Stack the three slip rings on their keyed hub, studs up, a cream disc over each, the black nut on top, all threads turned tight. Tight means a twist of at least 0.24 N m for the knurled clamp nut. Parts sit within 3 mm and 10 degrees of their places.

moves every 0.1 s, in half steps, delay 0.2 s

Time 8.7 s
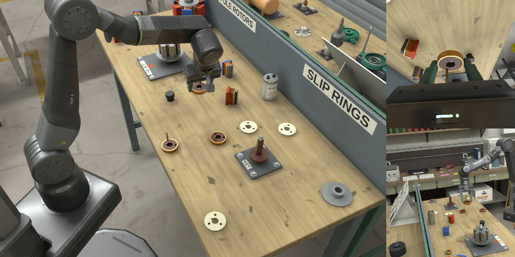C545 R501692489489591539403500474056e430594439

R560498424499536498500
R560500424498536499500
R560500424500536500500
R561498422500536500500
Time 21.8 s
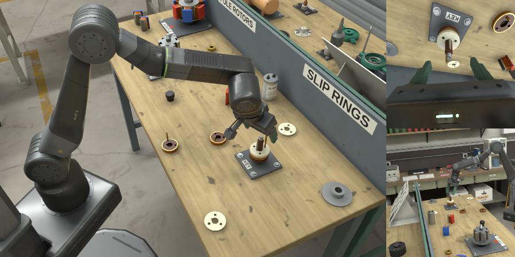C545 R545693436530591530429500570083e443598424

R412498522500538500500
R410498521500538500500
R410500523499538502500
R410500523499538502500
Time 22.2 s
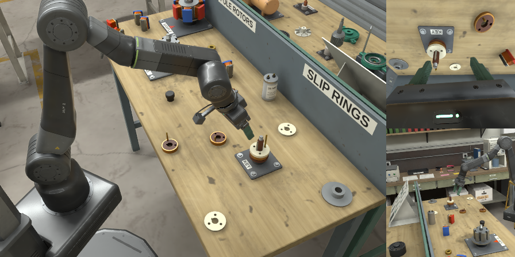C545 R529692440537591519452501588083e427591426

R410500523501538502500
R410500521501538502500
R410502521499538502500
R408506522501538502500
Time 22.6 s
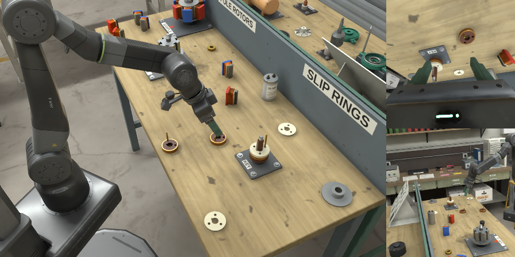C545 R509692445540591508479500598083e411587426

R408522522501538502500
R412538522501538502500
R416554523501536502500
R419564519501534502500
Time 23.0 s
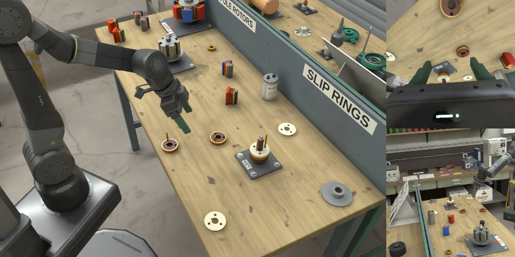C545 R489694450539592497507500600083e399585423

R432560517501528502500
R448546514501522502500
R471524506502514501500
hold
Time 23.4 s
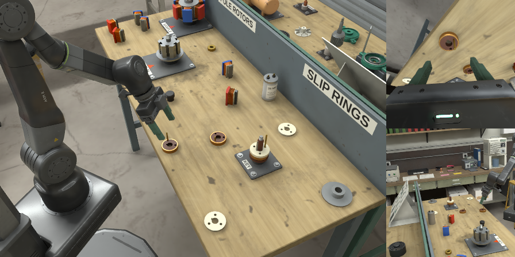C545 R472706455537592487532500595083e400585427

R498500499
R500500500
hold
hold
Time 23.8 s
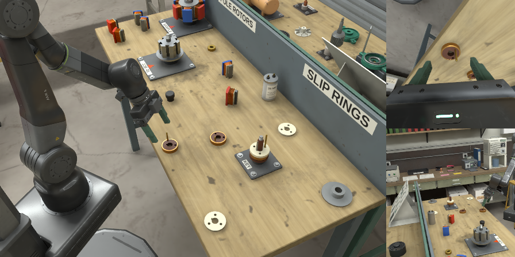C545 R468710456536592486538500593083e400586428

R500500500
R501500502
hold
R500500500
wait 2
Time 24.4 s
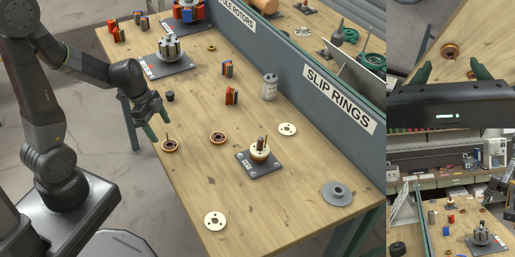C545 R469710456535592486537500593083e401586429

R505514497
R512530493499500502500
R517544493
R517550491
R515544492
R512532493
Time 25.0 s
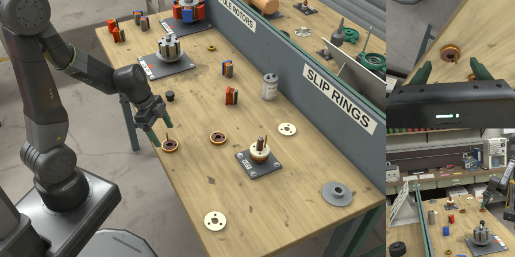C545 R471716455535593486537500593083e407587434

R508522494
R505516497
R502508499
R500502500
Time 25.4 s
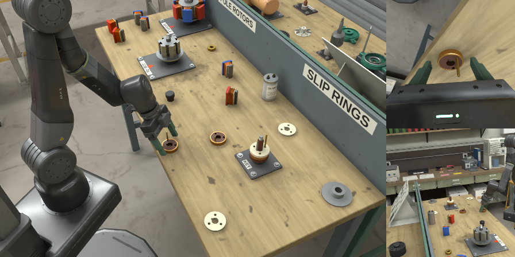C545 R474724453535593486538500593083e415590440

hold
R498498499500500500467
hold
hold
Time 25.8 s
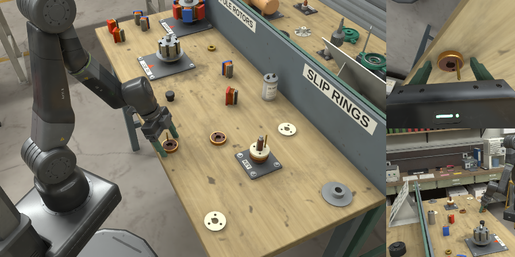C545 R474725453535593486538500593083e417591441

hold
hold
hold
hold
